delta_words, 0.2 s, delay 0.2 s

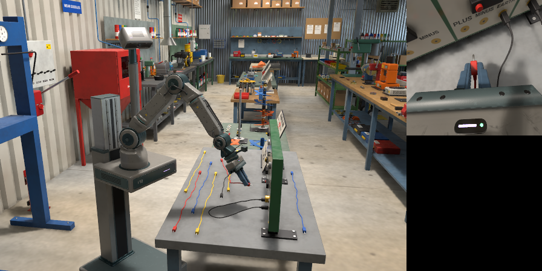R 203 666 1522, 51 82 -28, -47 -1 -88, 12. Base. Camera 773, 0 28 96, 100 0 0

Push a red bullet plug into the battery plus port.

R right 37 down 20 near 22 ccw 18 close 12
